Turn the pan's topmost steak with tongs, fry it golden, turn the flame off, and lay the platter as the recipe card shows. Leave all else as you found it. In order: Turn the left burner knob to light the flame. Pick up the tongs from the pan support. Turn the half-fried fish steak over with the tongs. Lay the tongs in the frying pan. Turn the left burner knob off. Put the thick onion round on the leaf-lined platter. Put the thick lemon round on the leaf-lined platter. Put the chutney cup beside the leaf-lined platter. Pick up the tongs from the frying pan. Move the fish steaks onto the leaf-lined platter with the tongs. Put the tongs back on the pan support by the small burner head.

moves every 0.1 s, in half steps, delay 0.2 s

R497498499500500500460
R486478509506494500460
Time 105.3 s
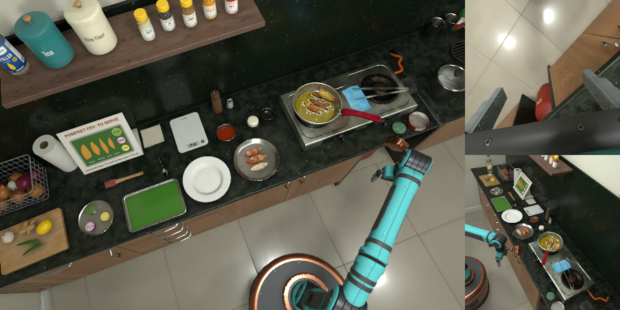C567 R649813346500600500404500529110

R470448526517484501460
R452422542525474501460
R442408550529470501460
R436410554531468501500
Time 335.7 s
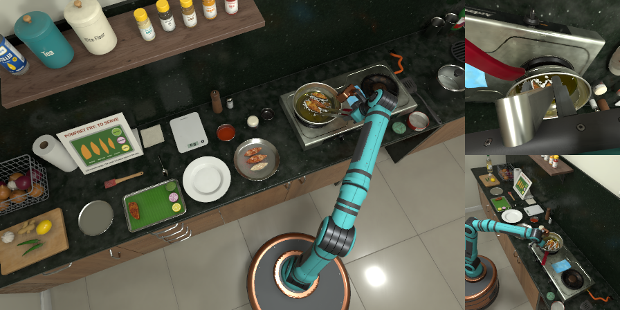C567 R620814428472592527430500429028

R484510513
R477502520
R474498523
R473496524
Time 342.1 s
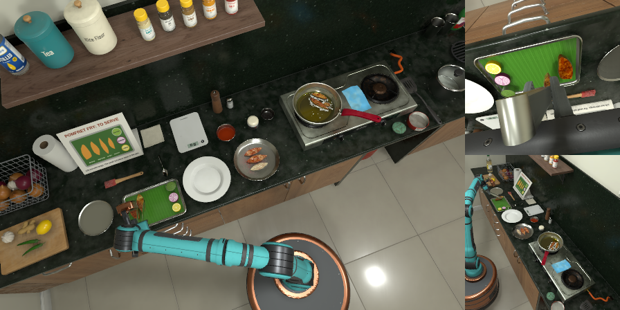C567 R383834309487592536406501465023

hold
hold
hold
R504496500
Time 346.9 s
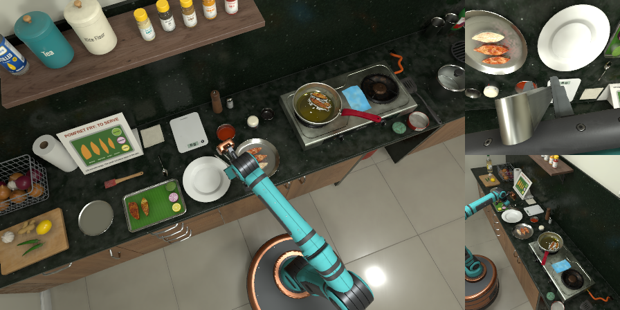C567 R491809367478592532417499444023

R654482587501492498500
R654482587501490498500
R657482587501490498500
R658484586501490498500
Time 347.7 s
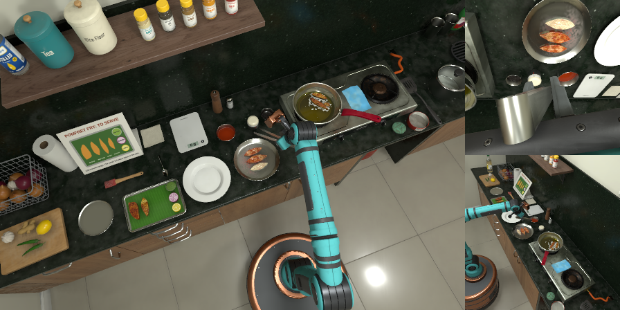C567 R542804396474592530424500435023

R657484586500490497500
R657484587499490499500
R655484586500490500500
R655484587500490500500
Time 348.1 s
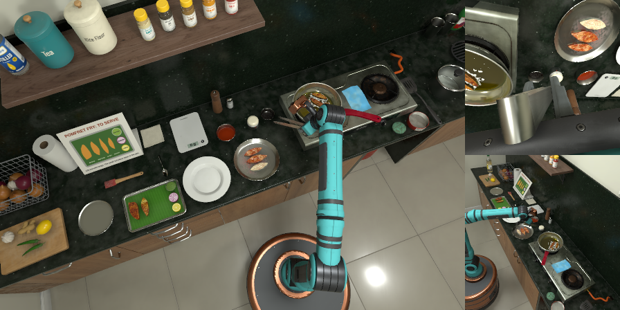C567 R568802410473592528428500431023

R655488588501492499500
R654496588501492499500
R653506587501492499500
R651518587500490500500
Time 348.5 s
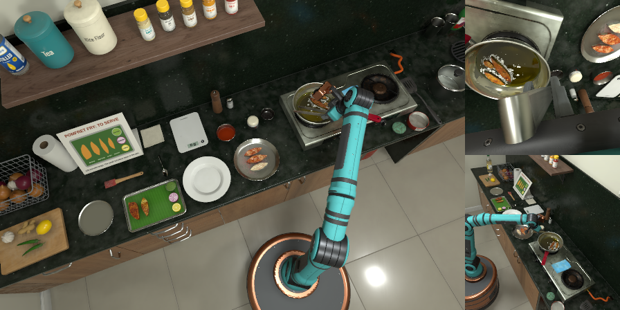C567 R594799425471592527432500427023

R641526583500490500500
R601522558
hold
hold
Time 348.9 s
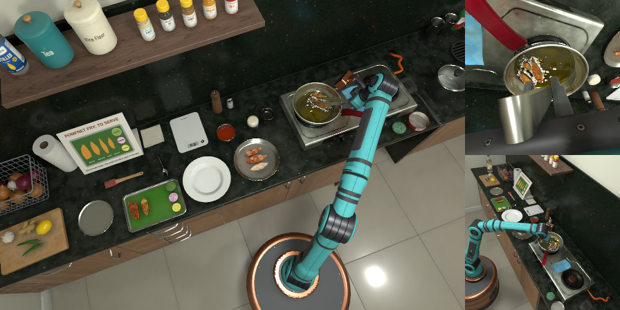C567 R619803439469592525436499423023

hold
R499498498
hold
hold
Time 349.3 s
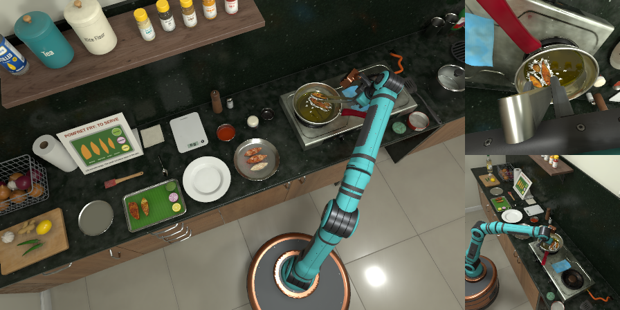C567 R623803441469592525437500423023

hold
R495496497
hold
R495496497
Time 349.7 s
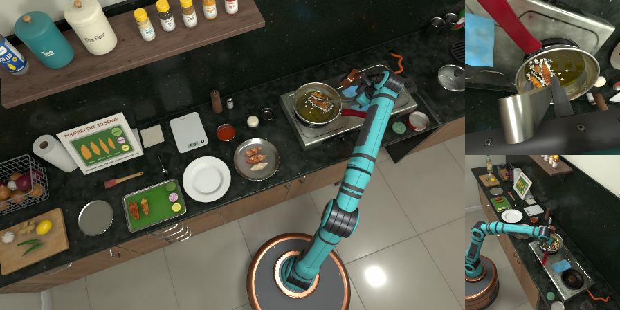C567 R623804441469592525437500423023

hold
hold
R498522504499500498500
R499544508
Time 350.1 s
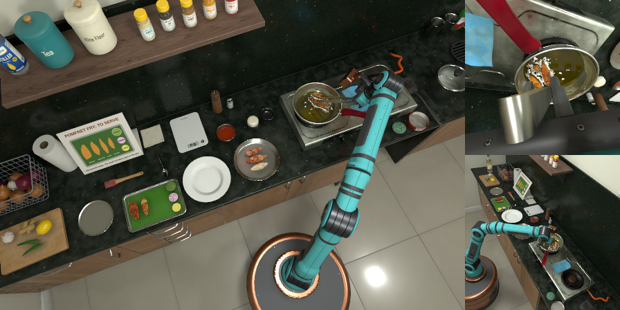C567 R622804441469592525437500423023

R498556510497500497500
R498548507
R498536501
R499528498
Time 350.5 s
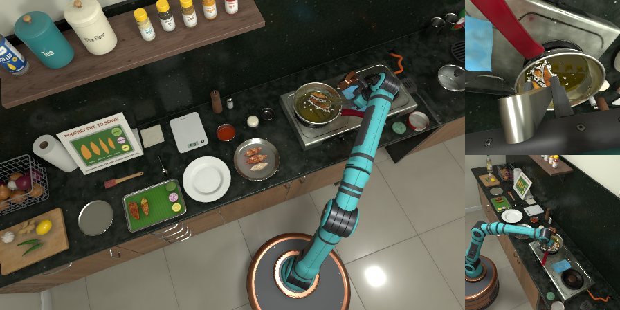C567 R622811443470592524437500423023

R500524497
R499520496
hold
hold
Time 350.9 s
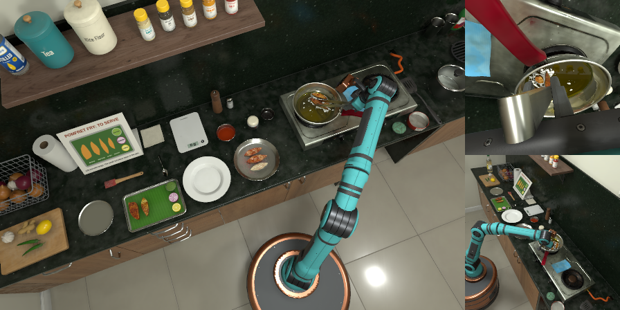C567 R622816443471593524437500423023

hold
hold
R499496498500500500490
hold
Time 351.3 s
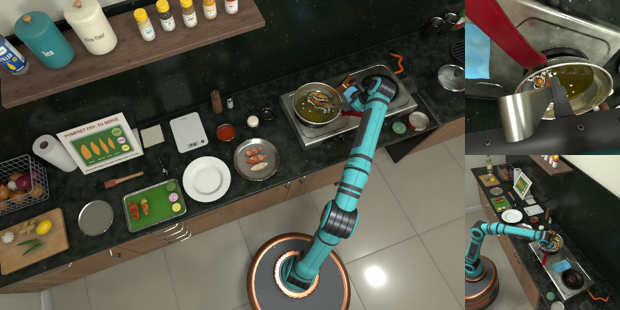C567 R622818443471593524437500423023

R499498498500500500490
R497498497502500499490
R497486497502500499490
R498466494
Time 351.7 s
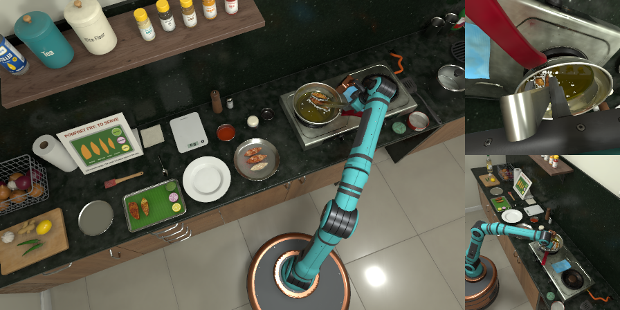C567 R622818443471593524437500423019

R498436494
R498412491501500502500
R486400486501502502500
R466402474
